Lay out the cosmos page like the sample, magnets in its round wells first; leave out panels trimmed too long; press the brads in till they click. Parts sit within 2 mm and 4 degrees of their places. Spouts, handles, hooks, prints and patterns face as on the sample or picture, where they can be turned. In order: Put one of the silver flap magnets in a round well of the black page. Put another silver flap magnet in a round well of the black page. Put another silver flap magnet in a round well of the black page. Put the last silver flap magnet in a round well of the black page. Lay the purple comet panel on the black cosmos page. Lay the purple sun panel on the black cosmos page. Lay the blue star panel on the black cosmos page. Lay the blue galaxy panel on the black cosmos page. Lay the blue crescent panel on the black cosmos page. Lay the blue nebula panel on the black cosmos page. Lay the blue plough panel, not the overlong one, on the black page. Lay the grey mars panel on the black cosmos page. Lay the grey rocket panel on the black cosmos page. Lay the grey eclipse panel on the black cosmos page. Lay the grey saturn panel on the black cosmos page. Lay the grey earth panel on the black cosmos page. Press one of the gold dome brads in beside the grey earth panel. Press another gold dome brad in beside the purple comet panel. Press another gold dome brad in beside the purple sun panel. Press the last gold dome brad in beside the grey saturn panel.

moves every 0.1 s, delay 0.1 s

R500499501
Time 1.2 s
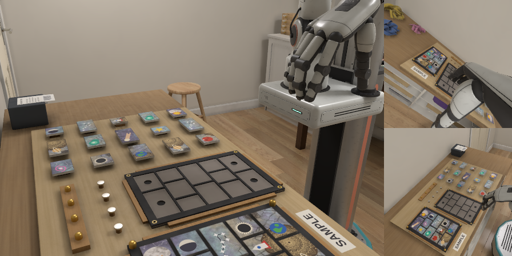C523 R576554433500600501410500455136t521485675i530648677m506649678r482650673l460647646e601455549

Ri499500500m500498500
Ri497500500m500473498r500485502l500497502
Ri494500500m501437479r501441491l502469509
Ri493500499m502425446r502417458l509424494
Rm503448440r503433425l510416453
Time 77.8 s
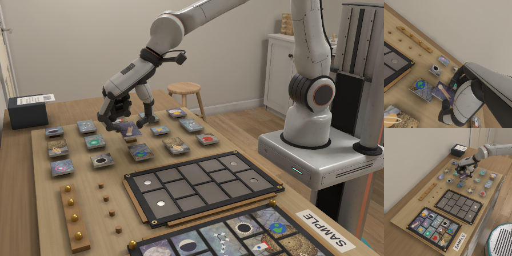C523 R458595470500600501410500457024t524535655i524598657m509562598r486558587l469557578e577498521

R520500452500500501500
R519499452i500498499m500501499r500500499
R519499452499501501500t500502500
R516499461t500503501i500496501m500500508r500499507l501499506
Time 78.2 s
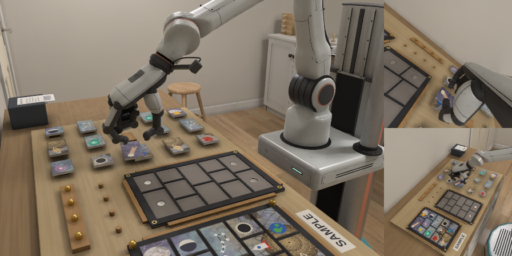C523 R465594449498600502410499457020t524538654i524595656m509562597r486558586l469557578e578498517

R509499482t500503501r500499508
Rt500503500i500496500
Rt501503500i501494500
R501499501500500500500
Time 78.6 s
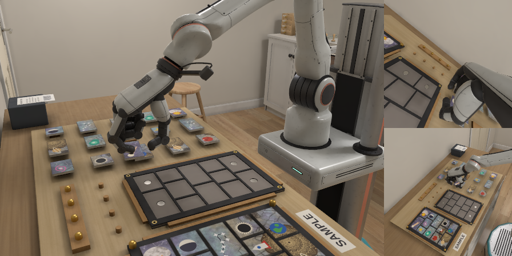C523 R469594438497600501409498458015t524541655i524592657m509562605r486557594l470555584e578499514

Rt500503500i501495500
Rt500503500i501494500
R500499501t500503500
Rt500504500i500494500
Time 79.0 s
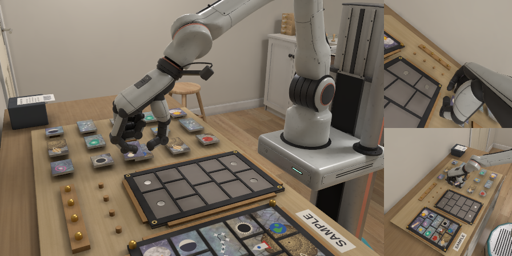C523 R470594438497600502409498458008t524544655i526585657m509562605r486557594l470556584e578499514

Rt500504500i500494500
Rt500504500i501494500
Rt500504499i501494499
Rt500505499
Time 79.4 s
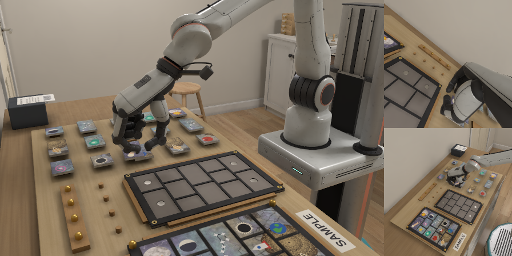C523 R469594438497600502409498458000t525549655i526578658m509562605r486557594l470556584e578499514

Rt500504500
R500499503t500504500
R498498506t500502500i499502500
R494498513t500495500i499509500
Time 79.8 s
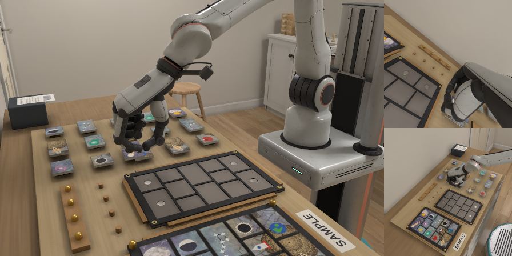C523 R469594438497600502409498458000t525554655i527575657m509562605r486557594l470556584e578499514

R490498520t500489500i498514500
R488499525t500484502i498517500
R487499528499500499500t499483500i498517500
R488499526i498512500
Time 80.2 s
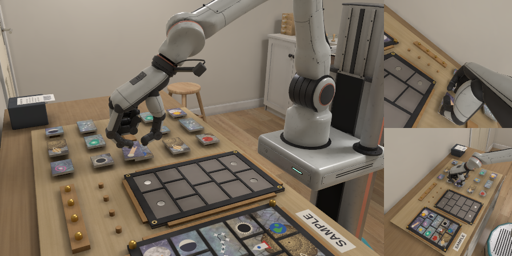C523 R465594446498600501409498458011t525544655i525589657m509562605r486557594l470556584e578498516

R489499522500501499500
R492501516500501499500
R495502511
R498502507
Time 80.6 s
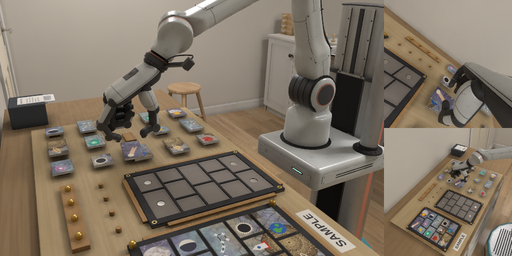C523 R461594455500600500409500458028t524533655i523601657m509562605r486557594l470556584e576498518

R500502503500500500500
hold
hold
hold
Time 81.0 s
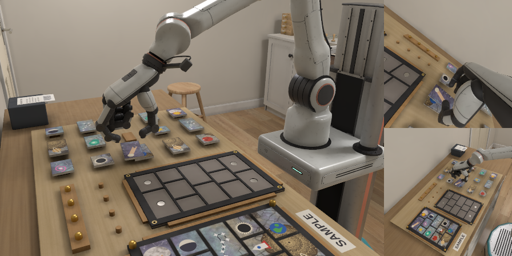C523 R460596457500600500409500458028t524532655i523601657m509562605r486557594l470556584e576499518

hold
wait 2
R501509501500503500500t499498502i499501502
R502519501500506500500
R502519501500506500500i500501501
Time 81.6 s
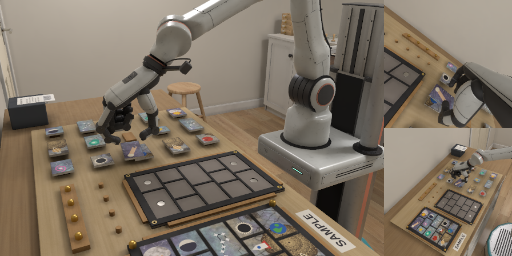C523 R460598457500600500408500461030t523531656i523602658m509562605r486557594l470556584e576499518

R501511501500506500500
R501504501
hold
R501500501
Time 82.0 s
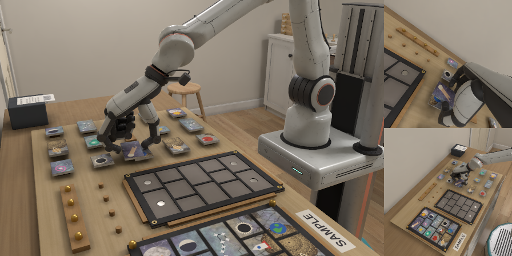C523 R460603457500600500405500467031t523530657i523602658m509562605r486557594l470556584e574499516

hold
Rt501506498i501495498
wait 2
Rt500498500
Rt499498501i500497499m500500499r500500499
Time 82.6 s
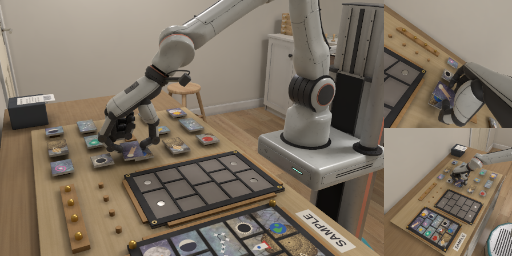C523 R460603457500600500405500467024t524535655i524599657m509562605r486557594l470556584e574499516

Rt499500501i500496499m500499495r500500496l500500496
Rt501504498i501495499l501500496
Rm500500495r500500496l501501496
Ri501495499m500500495r500500496l501501496
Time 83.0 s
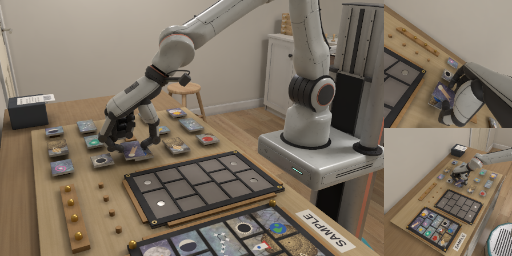C523 R460603457500600500405500467025t523533656i524596656m509561601r486557590l470556581e574499516

Rr500500496
Rt500504499m500500496r500501496l500501497
R501497501m500501497l500501498
R501492501
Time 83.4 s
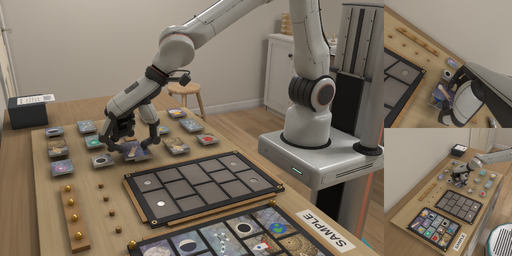C523 R460603457500600500405500467025t524533655i524596657m509561596r486557586l470557577e574499516

R502486496m500501498r499502498l500501499
R506481488
R510482477
R515488466500499501500
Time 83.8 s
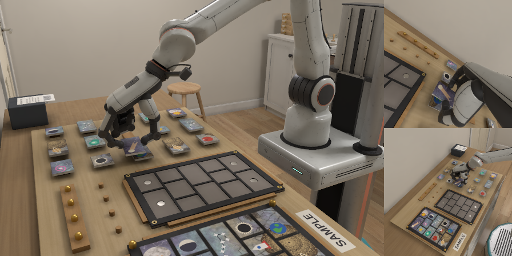C523 R462598454500600500405500467026t524533655i524596657m509563593r486559583l469558575e576499517

R518495459500498501500
R519497457500498501500
R519499457500498501500
R519499456500497501500
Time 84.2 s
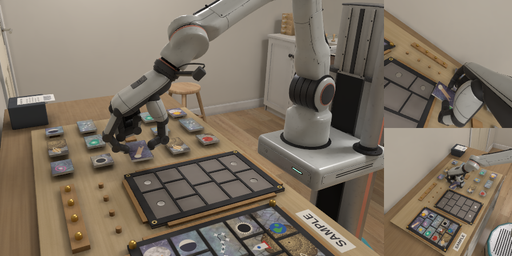C523 R468595438499600501406499466026t524533655i524596657m509563592r486559583l469558575e577499513

R520500457499497501500
R519500458499497501500
R518502460
R516504464499498501500
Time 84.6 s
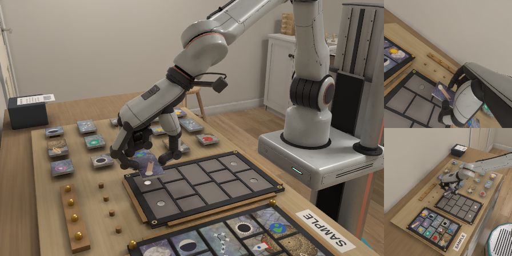C523 R476595418497600501408498462026t524533655i524596657m509563592r486559583l469558575e576501506

R514507471499497501500
R511510477
R506510486499499501500
R504511493
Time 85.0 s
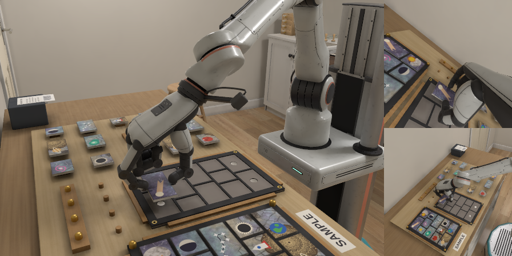C523 R482599404496600501409497459026t524533655i524596657m509563592r486559583l469558575e574504499

R502507498499499500500
R501504501
hold
hold
